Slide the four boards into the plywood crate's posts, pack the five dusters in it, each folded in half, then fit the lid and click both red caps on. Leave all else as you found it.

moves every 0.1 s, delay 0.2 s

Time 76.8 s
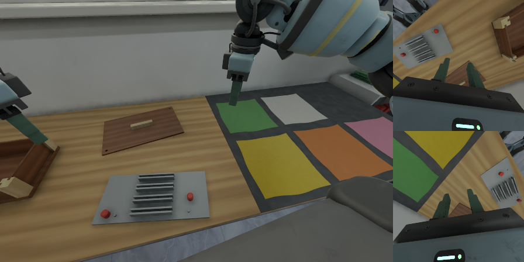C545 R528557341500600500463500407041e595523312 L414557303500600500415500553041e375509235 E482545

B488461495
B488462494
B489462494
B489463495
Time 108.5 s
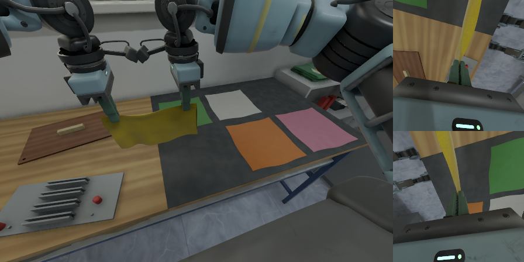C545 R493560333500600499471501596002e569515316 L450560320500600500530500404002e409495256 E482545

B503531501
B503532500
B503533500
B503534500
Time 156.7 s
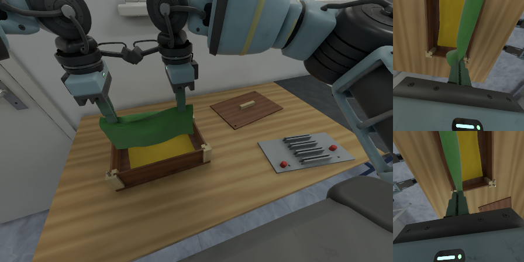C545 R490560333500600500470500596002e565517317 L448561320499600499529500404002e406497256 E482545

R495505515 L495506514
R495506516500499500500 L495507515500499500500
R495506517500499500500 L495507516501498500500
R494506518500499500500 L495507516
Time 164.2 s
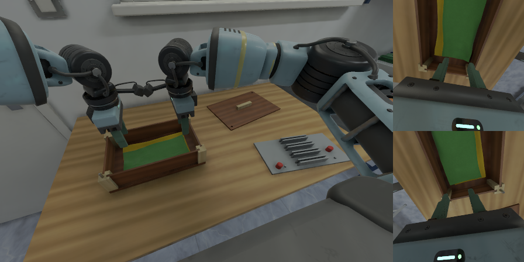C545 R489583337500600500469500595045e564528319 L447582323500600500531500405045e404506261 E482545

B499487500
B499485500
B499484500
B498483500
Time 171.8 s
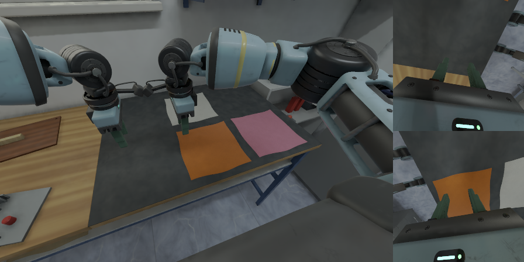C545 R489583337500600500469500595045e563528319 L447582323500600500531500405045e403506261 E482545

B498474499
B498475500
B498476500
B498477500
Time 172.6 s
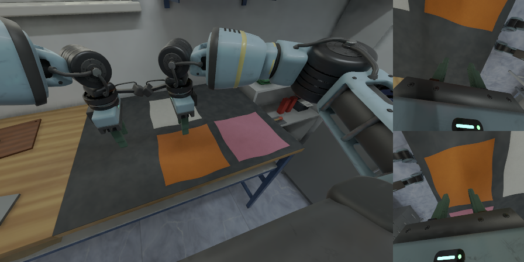C545 R489583337500600500469500595045e564528319 L447582323500600500531500405045e403506261 E482545

B499482500
B499483500
B498484500
B498485500
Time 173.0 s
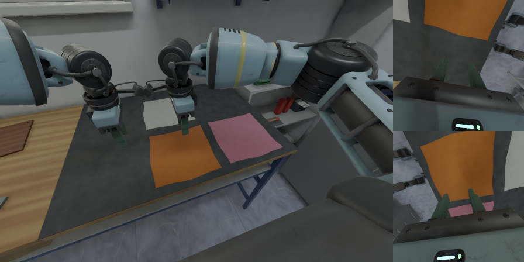C545 R489583337500600500469500595045e564528319 L447582323500600500531500405045e403506261 E482545

B499486500
B499487500
B499488500
B499490500
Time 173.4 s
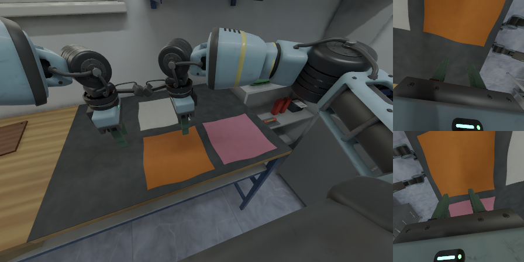C545 R489583337500600500469500595045e564528320 L447582323500600500531500405045e403506262 E482545

B500491500
B500492500
B499493500
B499494500
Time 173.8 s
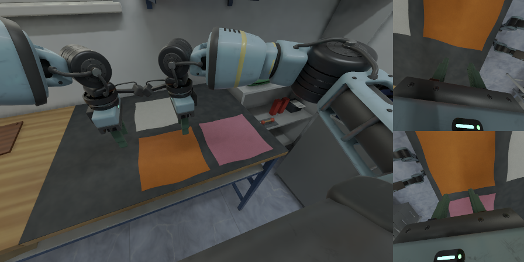C545 R489583337500600500469500595045e564528320 L447582323500600500531500405045e404506262 E482545

B500495500
B500496500
B500497500
hold
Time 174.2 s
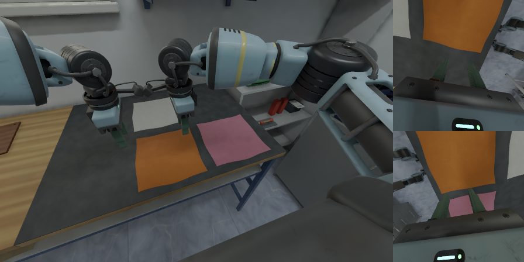C545 R489583337500600500469500595045e564529320 L447582323500600500531500405045e404506262 E482545

hold
hold
R501514505 L501514504
R502528509500499500500 L503528508500499500500
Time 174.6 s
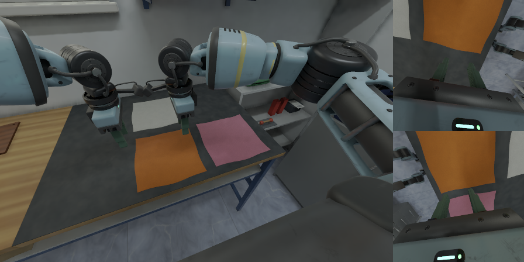C545 R489583337500600500469500595045e565528320 L447582323500600500531500405045e404506262 E482545

R503534511 L503535510
R503532511500499500500 L503533510500499500500
R502533509 L503533508
R501533507 L502533506
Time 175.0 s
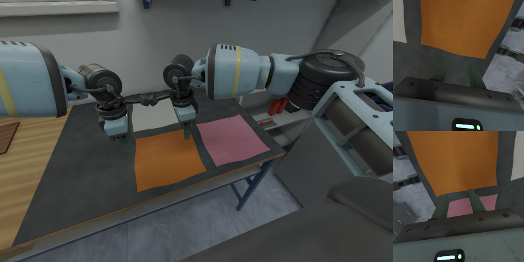C545 R490594341500600500468501595045e565533320 L448594326500600500532500405045e406511265 E482545

R501528504 L501528504
R500521501 L500521501
R500511500 L500511500
hold
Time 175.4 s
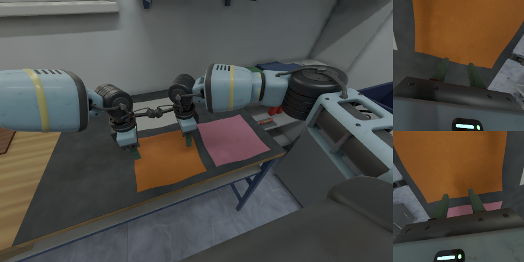C545 R491607343500600499467501594045e564541321 L449607328500600500533500405045e408520270 E482545

R500500500 L500500500
hold
R501502500 L500501500
R501507501500499500500 L501507501
R502514502 L502514502500499501500
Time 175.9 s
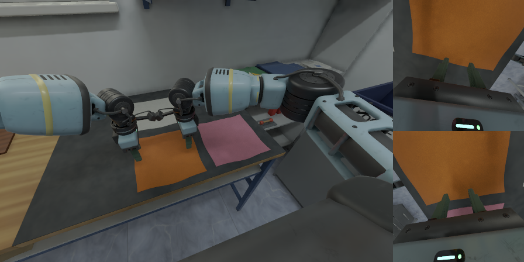C545 R491609343500600500467500594045e564542321 L448609328500600500533500405045e408521271 E482545

R503517503 L502518503
R503517503 L502517503
R501514501501500501500 L502514502
R500511500 L501511500
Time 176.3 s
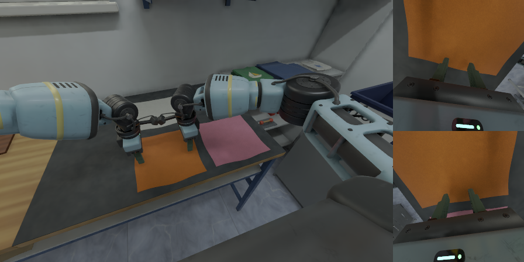C545 R492615344500600500466500594045e564545321 L449615329499600500534500406045e410524272 E482545

R500506500500500500500 L500506500
R500502500
hold
hold
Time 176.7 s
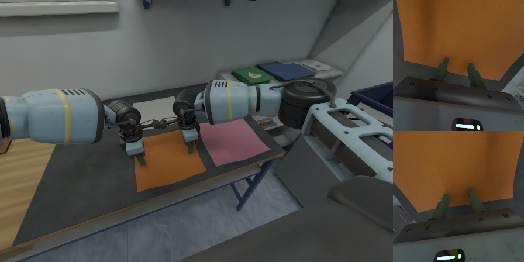C545 R492619344500600500466500594045e564548321 L450619330500600500534500406045e411528273 E482545

R500501500
R500502500 L500502500
R500503500 L500503500
R500503500 L500503500
R500503500 L500503500
L500503500
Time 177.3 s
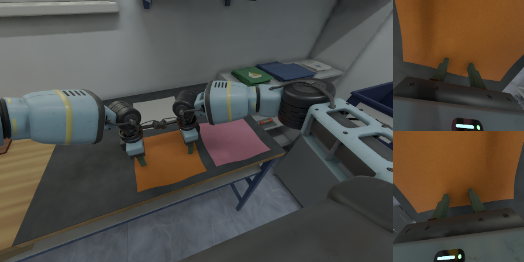C545 R492620345500600500466500594045e564548321 L450620330500600500533500406045e411528274 E482545

L500504500
R500504500
L500503500
R500503500
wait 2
R500503500500500500490 L500503500500500500490
R500503500500500500490 L500503500500500500490
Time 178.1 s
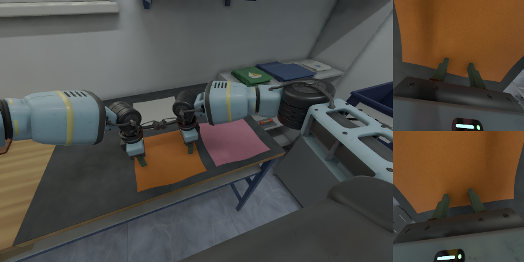C545 R492620345500600500466500594045e564548321 L450620330500600500534500406045e411528274 E482545

R500503500499500500490 L499502500500500500490
R500503500499500500490 L499502500500500500490
R500503500500500500490 L499503500500500500490
R501503499500500500490 L500503500500500500490
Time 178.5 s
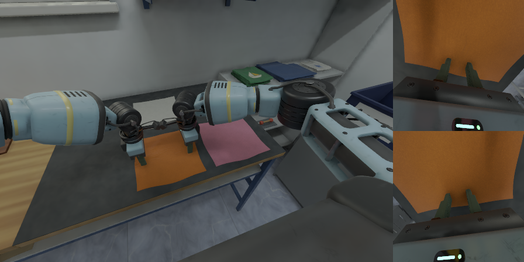C545 R492620345500600500467500594034e564548321 L450620330500600500534500406034e411528274 E482545

R501503499500500500490 L500503500500500500490
R501503500500500500491 L499503500499500500491
R500503501499500500492 L499503500499500500493
hold
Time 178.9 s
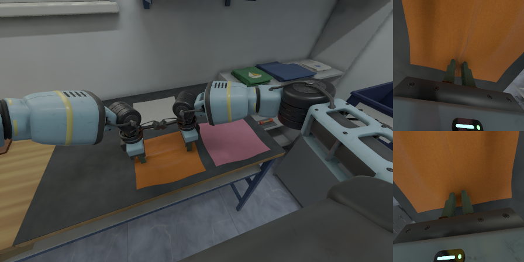C545 R492620345500600501467499594015e564548321 L450620330500600501534501406015e411528274 E482545

R500503501500500500495
hold
R501503500
hold
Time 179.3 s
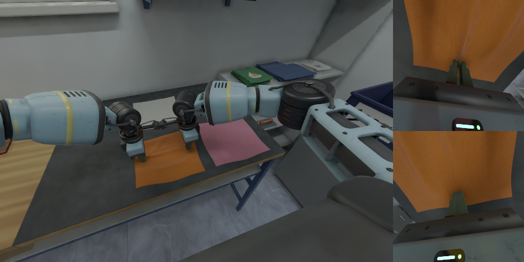C545 R492620345499600500467500594000e564548321 L450620330500600500534500406007e411529274 E482545

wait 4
R501504500
hold
L499503499500500500495
R501503500
hold
hold
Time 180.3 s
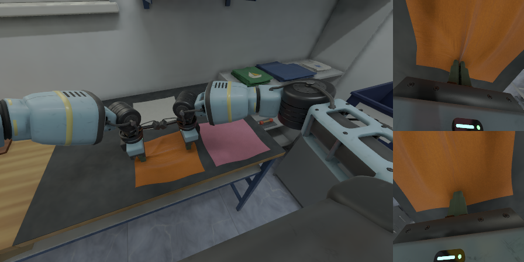C545 R492620345499600501467499594000e564548321 L450620330500600501534500406002e411528274 E482545

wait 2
R501501500499500499500
R501498500499500499521
R500496500
R500494500500500499540
R500495500500500499527
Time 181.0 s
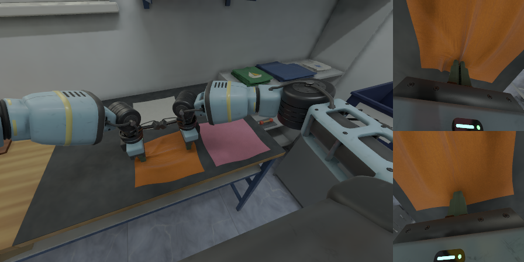C545 R492619345500600500466500594003e564548321 L450620330500600500534500406002e411528274 E482545

R499496500
hold
hold
hold
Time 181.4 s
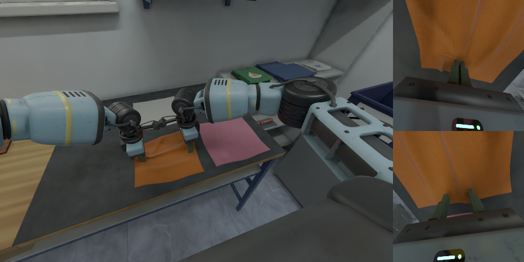C545 R492617344501600500467501594044e564547321 L450620330500600501534500406002e411528274 E482545

R500503501
R500506501500501501500
R500506501
R500505501
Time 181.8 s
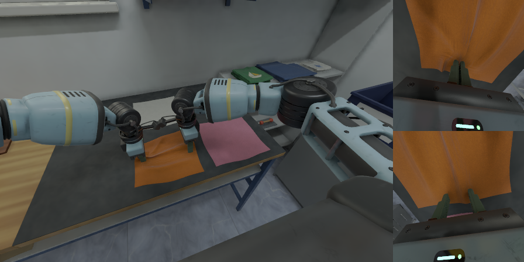C545 R492618345501600500467500594044e564547321 L450620330500600501534500406002e411528274 E482545

hold
hold
hold
R499501500
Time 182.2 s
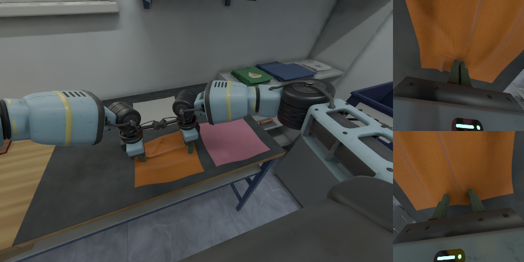C545 R492619345500600500467500595044e564548321 L450620330500600500534500406002e411528274 E482545

R499502500
R500503500
R500503500
R500504500
hold
L499503500
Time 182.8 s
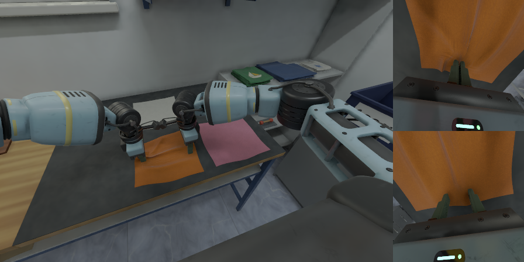C545 R492620345500600500467500595044e564548321 L450620330500600501534501406002e410528274 E482545

R500503500
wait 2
R500503500500500500490
R500503500500500500490
R500503500499500500490
R500503500499500500490
R500503500499500500490
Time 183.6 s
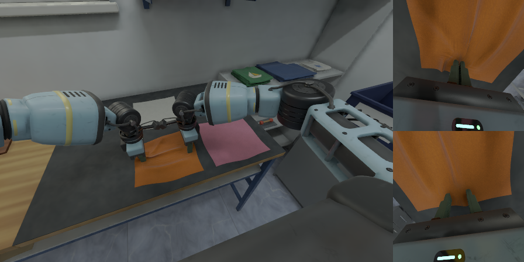C545 R492620345500600501467499595035e564548321 L450620330500600500534500406002e411528274 E482545

R500503500500500500490
hold
R501504500499500500490
R501504501499500500490
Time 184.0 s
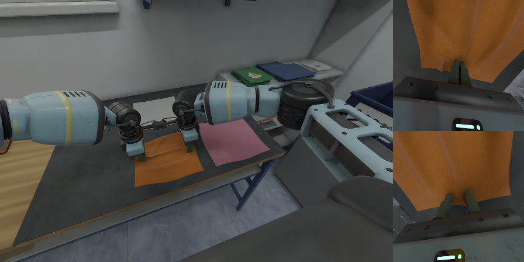C545 R492620345500600500467500595026e564548321 L450620330500600500534500406002e411528274 E482545

R501503501500500499492
R501503501500500499492
R501504501500500500500
hold
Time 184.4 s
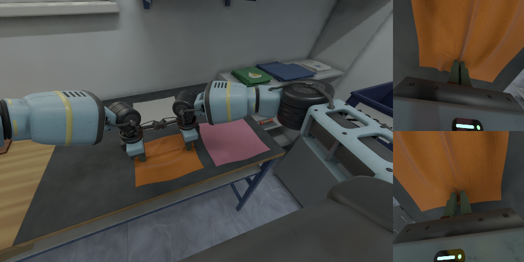C545 R492620345500600500467500594009e564549321 L450620330500600501534500406002e411528274 E482545

R501503501
hold
hold
hold
R501504501
hold
hold
R501503501
hold
hold
hold
R501504501
hold
hold
R501503501
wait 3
R501504501
hold
hold
R501503501
hold
hold
R501504501
hold
R501503501
hold
hold
R501504501
hold
R501503501
hold
hold
R501504501
hold
hold
R501503501
hold
hold
R501502501
hold
R501501501
hold
R501502501500500500495
hold
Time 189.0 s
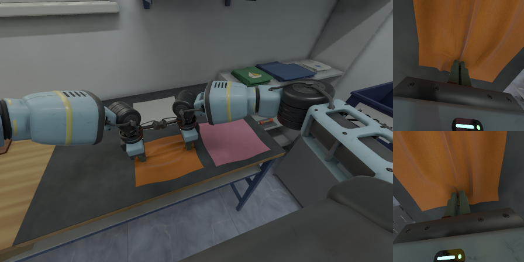C545 R492619345499600500467500594007e564549321 L450620330500600500534500406002e411528274 E482545

hold
hold
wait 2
R501500501500501499500 L499501500499501501500
R501499501501501498500 L499500500
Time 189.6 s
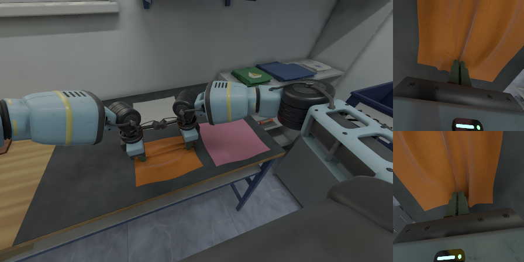C545 R492620345499600500467500594002e564549321 L450620330500600500534500406002e411528274 E482545

hold
L499500499
hold
L499500500
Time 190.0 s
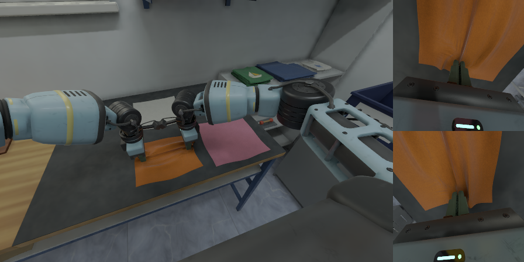C545 R492619345501600500467500595002e564548321 L450620330500600500533500406002e411528274 E482545

R501500500500500500512 L499500500500500500512
hold
R500500500
hold
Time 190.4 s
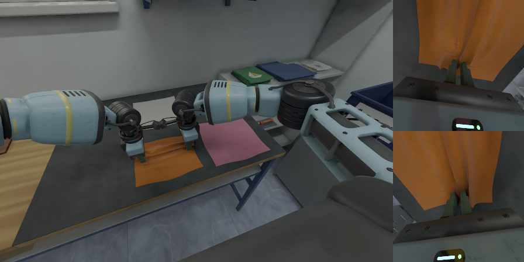C545 R492619345501600500467500595014e564548321 L450620329500600500533500406014e411528274 E482545

hold
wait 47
R500500500500500500493 L500500500500500500493
R500500500500500500493 L500500500500500500493
R500500500500500500493
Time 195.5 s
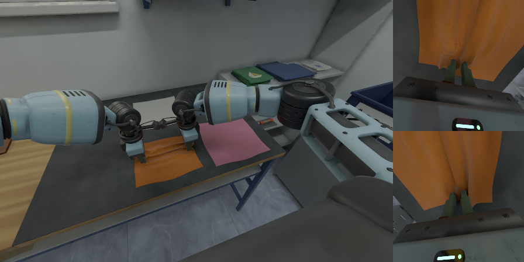C545 R492619345501600500467500595014e564548321 L450620329500600500533500406013e411528274 E482545

L500500500500500500495
R500501501500500500495
hold
hold
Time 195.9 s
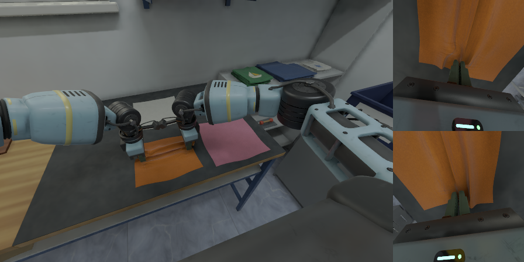C545 R492619345501600500467500595006e564548321 L450620329500600500533500406002e411528274 E482545

hold
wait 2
R500494500 L500494501
R499487500 L501487501
R498480500 L502480500
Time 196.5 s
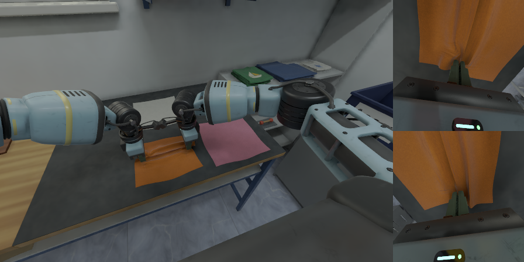C545 R492619345501600500467500595002e564548321 L450620329500600500533500406002e411528274 E482545

R499476499499500500500 L501476499
R499472500 L501473500
R500472500 L501472500
R500471500 L500471500
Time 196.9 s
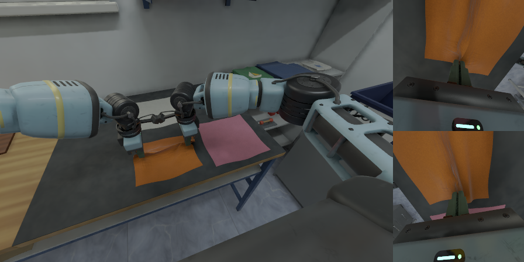C545 R492611345500600500467500595002e564544321 L450612330500600500533500406002e410524272 E482545

R500470500 L500470500
R500471499 L500471500
R499471499 L500471500
R499471498 L500471498
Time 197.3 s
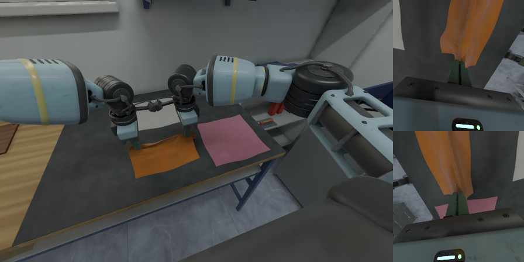C545 R492598345500600500467500595002e565538321 L450599330499600500533500406002e409517270 E482545

R500471496 L500471495
R499472493 L500471492
R499473491 L499473491
R499473489 L499474490
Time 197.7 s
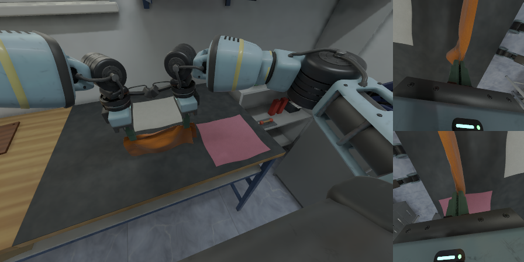C545 R491585343500600500467501595002e565532320 L450586329499600500533500406002e409511267 E482545

R499473489 L500473489
R499473489e500483497 L499473489
R499474489 L499473489
R499476490 L499476490
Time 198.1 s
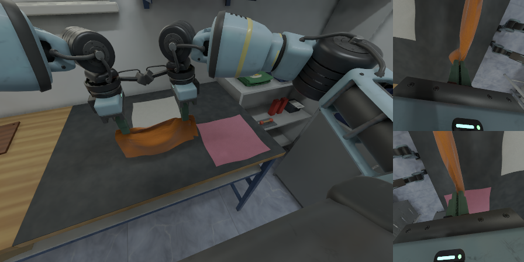C545 R491573339500600500467500595002e565526319 L450574324499600500533500406002e407504262 E482545

R499481492 L499481491
R499484494 L499484494
R500489496 L500489496
R500494498 L500495498
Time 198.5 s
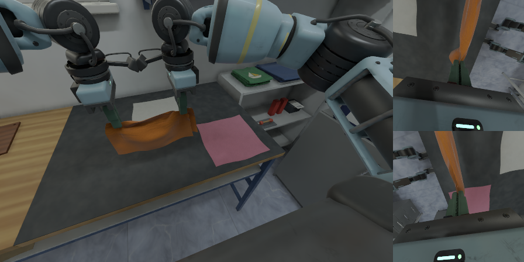C545 R490564335500600500467501595002e565521318 L449564320499600500533500406002e405499258 E482545

hold
L500500500
L500500500500500499500
hold
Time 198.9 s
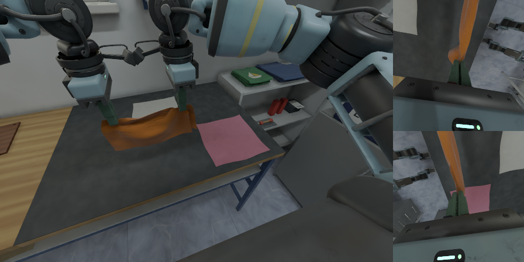C545 R490560334500600500467501595002e564519318 L449561319499600500533500406002e405498256 E482545

hold
hold
hold
hold
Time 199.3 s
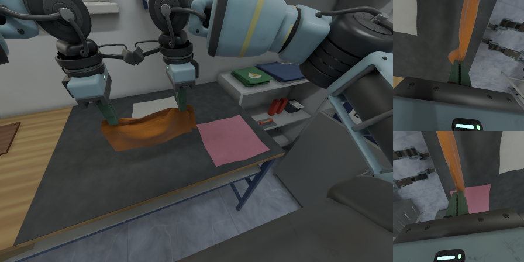C545 R490560334500600500467501595002e564519318 L449561319500600500533500406002e404498256 E482545

hold
hold
hold
B500502500
